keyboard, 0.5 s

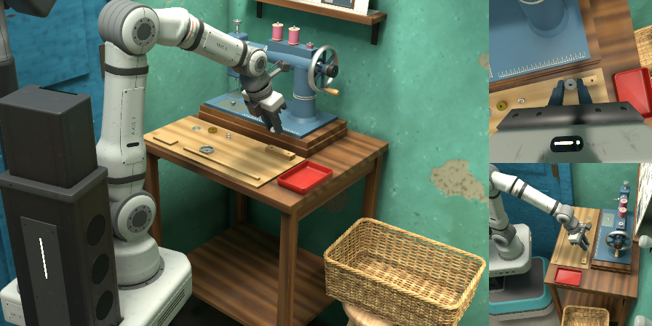R 85 712 1570, 31 91 28, 66 1 -75, 24. Base. Camera 793, 0 46 89, 100 -1 0

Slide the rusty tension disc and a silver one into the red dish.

> d65 f20 s91 k12 q6 j12 x6
